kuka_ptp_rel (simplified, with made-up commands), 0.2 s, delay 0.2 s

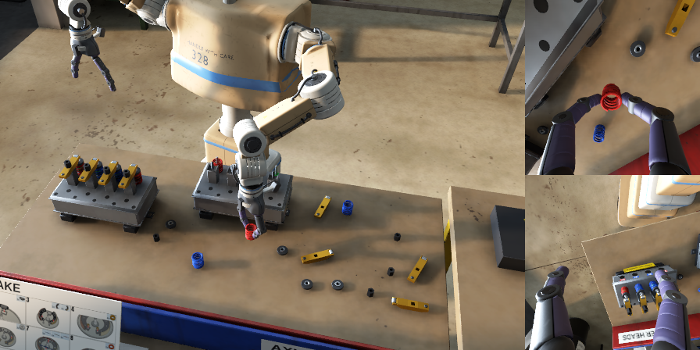R joints 143 43 -116 119 -84 37 69, 324 -306 299, 0 0 -100, 0 100 0, 126, tips 0 -74 146, 0 74 147. L joints 103 32 -120 81 -68 13 23, 456 315 92, 1 0 -100, 44 90 0, 26, tips 0 20 146, 0 -22 146. Torso joints 506. Base. Camera 1243 768 1142, -64 -34 -68, -48 88 1

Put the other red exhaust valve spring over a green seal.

R: PTP_REL {A1 -0.01, A2 -0.03, A3 -0.02, A4 -0.07, A5 -0.01, A6 0.01, A7 -0.05}
L: PTP_REL {A1 8.13, A2 0.22, A3 -1.80, A4 6.88, A5 -0.80, A6 4.87, A7 4.59}
L: GRIP(10.8)
